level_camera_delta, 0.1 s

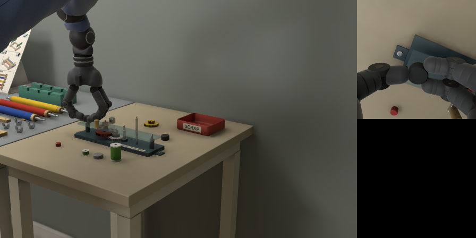R -280 455 1483, 2 100 1, 97 -1 -25, 16, tips 0 -20 158, 15 18 159, -15 18 159. Base. Camera 506, 1 29 96, 100 -2 0

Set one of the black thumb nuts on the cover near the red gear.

R500501501499550502485t500505498i500496498m500497498 B500500500
